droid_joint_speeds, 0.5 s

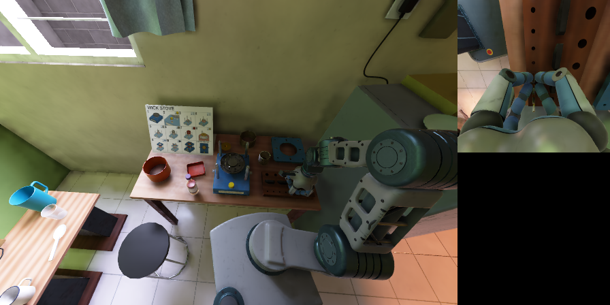R joints 110 -96 15 135 0 30 46, 269 -222 69, 0 0 -100, 50 -87 0, 12, tips 0 -15 158, 16 0 157, 0 16 158, -16 0 157. Torso joints 483. Base. Head -11 52. Camera 14 149 771, 60 -12 -79, -19 -98 0

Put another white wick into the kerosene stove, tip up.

[0.00, 0.00, 0.01, 0.01, 0.00, -0.02, 0.00, 1.00, 0.000, 0.011, -0.001, -0.014, 0.000, 0.000, 0.000, -0.010, 0.000, 0.014, 0.000, 0.000, 0.000, 0.000, 0.000, 0.000, 0.00, 0.00]
